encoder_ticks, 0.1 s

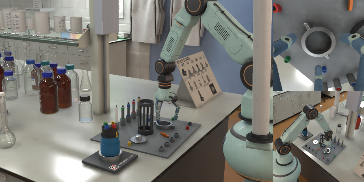R joints 14 39 109 2 27 -47, 450 -118 861, -1 0 -100, 85 52 -1, 93, tips 0 -55 147, 47 27 147, -47 27 147. Torso joints 313. Base. Camera -303 1311 1446, 52 -81 -27, -84 -54 1
2209,2496,3290,2072,2359,1510,93,0,-55,147,47,27,147,-47,27,147,313,0,0,2048

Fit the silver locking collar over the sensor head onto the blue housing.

2209,2506,3290,2072,2347,1510,94,0,-55,147,48,28,147,-48,27,147,313,0,0,2048
